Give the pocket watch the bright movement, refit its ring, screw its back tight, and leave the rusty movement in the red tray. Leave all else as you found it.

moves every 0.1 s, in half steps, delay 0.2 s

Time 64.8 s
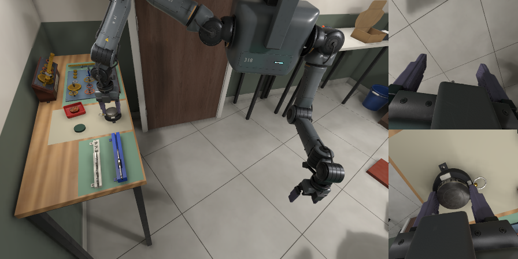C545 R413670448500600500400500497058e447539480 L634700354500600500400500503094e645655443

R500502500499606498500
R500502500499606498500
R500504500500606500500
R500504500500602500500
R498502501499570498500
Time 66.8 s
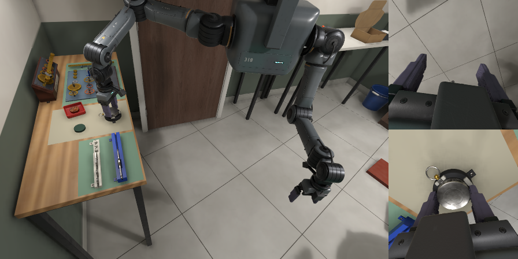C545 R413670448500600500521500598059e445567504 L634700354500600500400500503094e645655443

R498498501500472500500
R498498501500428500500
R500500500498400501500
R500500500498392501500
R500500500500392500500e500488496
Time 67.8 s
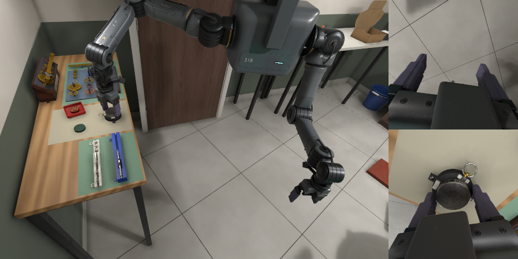C545 R413671448500600500408500538069e445561502 L634700354500600500400500503094e645655443

R500500500500392500500
R500500500500392500500
R500500500500392500500
R500500500500392500500e501488491
R500500500500392500500
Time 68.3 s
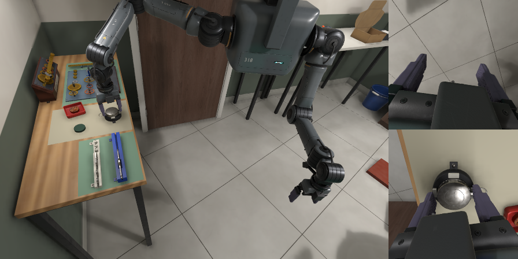C545 R413670448500600500420500441069e445557499 L634700354500600500400500503094e645655443

R500498500500392500500
R500498500500392500500
R500500500500392500500e501488491
R500500500499392498500
R500500500499392498500
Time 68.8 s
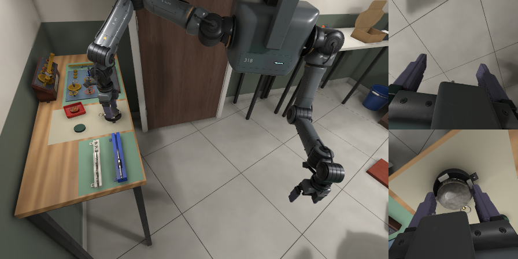C545 R413670448500600500509500400069e445553496 L634700354500600500400500503094e645655443

R500500500498392501500
R500500500498392501500
R500500500500392500500e501486487
R500500500500392500500
R500500500500392500500
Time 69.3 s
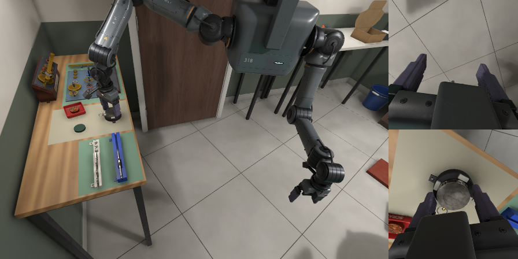C545 R413670448500600500590500457069e446548492 L634700354500600500400500503094e645655443

R500500500500392500500
R500500500500392500500e502486484
R500500500500394500500
R500500500499392498500
R500500500499392498500
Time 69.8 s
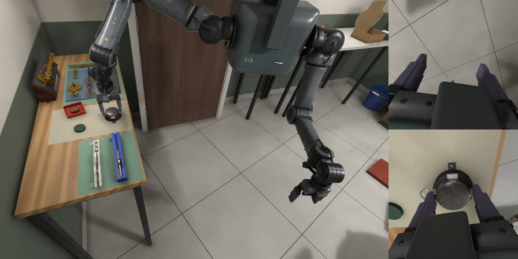C545 R413670448500600500584500554069e446544487 L634700354500600500400500503094e645655443

R500498500500420500500
R500498500500464500500
R500500500
R500500500500500500460
R500500500500502500460
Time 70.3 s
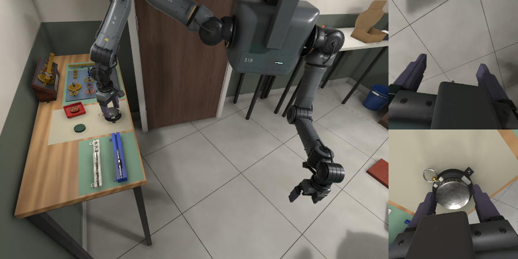C545 R413670448500600500532500595069e447541482 L634700354500600500400500503094e645655443

R500500500500502500460
R500500500500500500460
R500500500500500500490
R500500500500500500490
R500500500500500500490
hold
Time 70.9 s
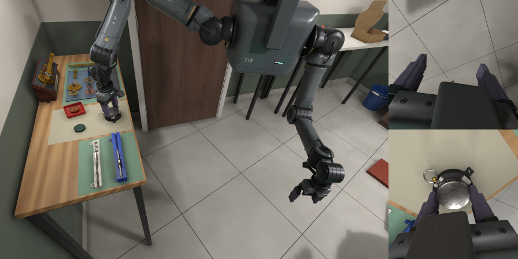C545 R413670448500600500532499595058e447541482 L634700354500600500400500503094e645655443

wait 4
R500500500500544500500e498510516
R500502500500590500500
R500502500500604500500
R499502503500604500500
R501502502501606502500
R501502502501606502500
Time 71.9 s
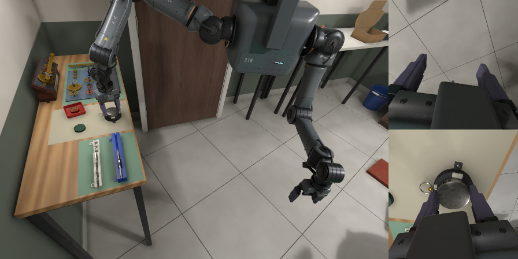C545 R413670448501600500582499558058e446544486 L634700354500600500400500503094e645655443

R501502502500604500500e497522523
R501502502500606500500
R501502502500606500500
R501502502502604499500
R501502502502606499500
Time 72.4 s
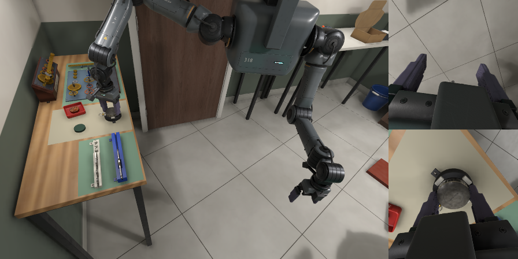C545 R413670448500600500593500462058e446548492 L634700354500600500400500503094e645655443

R501502502500606500500
R501502502502606499500
R501502502502604499500e499518513
R500502500500604500500
R500502500500606500500
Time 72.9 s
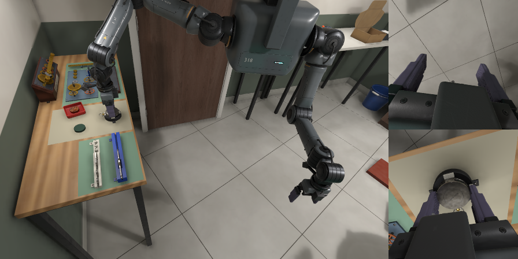C545 R413670448501600500518500402058e445551495 L634700354500600500400500503094e645655443

R500502500502606499500
R500502500502606499500e498520512
R500502500502604499500
R500502500500604500500
R500502500500606500500
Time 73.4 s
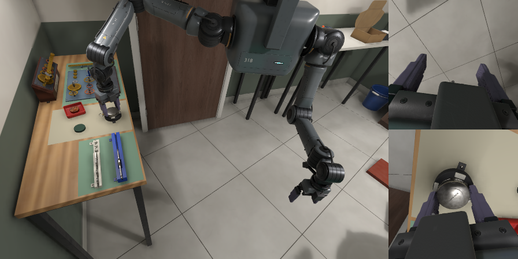C545 R413670448500600500427500432058e445556499 L634700354500600500400500503094e645655443

R500502500500606500500
R500502500502604499500e499520507
R500502500502604499500
R500502500500606500500
R500502500500606500500
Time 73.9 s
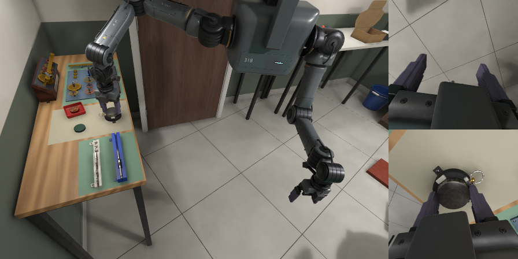C545 R414670448500600500403500524058e445560501 L634700354500600500400500503094e645655443

R498502501499606498500e500522511
R498502501500602500500
R498502501500584500500
R499502503500564500500
R499502503500548500500
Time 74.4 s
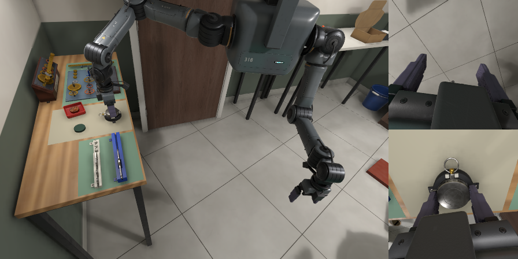C545 R414670448500600501464500593058e445565503 L634700354500600500400500503094e645654443

R499502503500536500500
R499502503500522500500
hold
hold
R499502503500506500514
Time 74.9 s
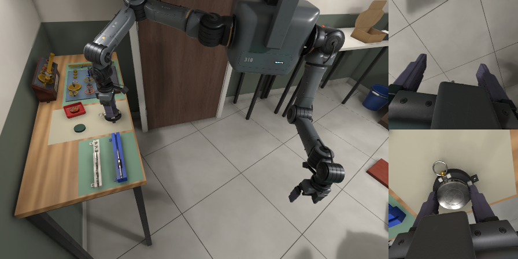C545 R414670448501600500494500600058e445566504 L634700354500600500400500503094e645655443

hold
hold
hold
hold
hold
